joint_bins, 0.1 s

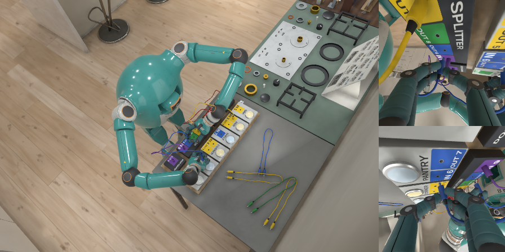R joints 68 59 -38 90 121 -87 -146, 458 -130 80, -32 69 -65, -95 -24 21, 2, tips 0 -9 144, 12 12 147, -12 9 146. L joints 111 48 -95 109 -36 36 35, 345 -97 78, -37 -68 -64, 93 -33 -18, 3, tips 0 9 145, 12 -9 146, -12 -12 146. Torso joints 441. Base. Camera 920 -509 1475, -39 30 -87, 77 62 -13

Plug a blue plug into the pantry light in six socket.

128 128 128 128 128 128 128 0 128 128 128 128 128 128 128 128 128 128 128 128 128 128 128 128 0 128 128 128 128 128 128 128 128 128 128 128 128 128
